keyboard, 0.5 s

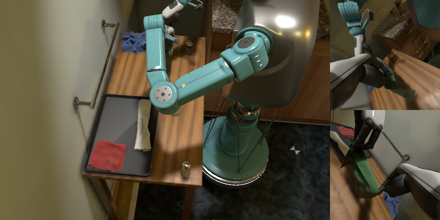R 25 868 1105, 0 100 0, -98 0 -22, 0, tips 9 53 119, 19 43 121, 2 58 126. L 10 849 950, 0 100 0, -30 0 -95, 0, tips 18 -45 122, 25 -56 126, 4 -51 123. Base. Camera 1107, 0 81 59, 100 0 0

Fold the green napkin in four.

R> d2 r2 L> d2 s1 e14
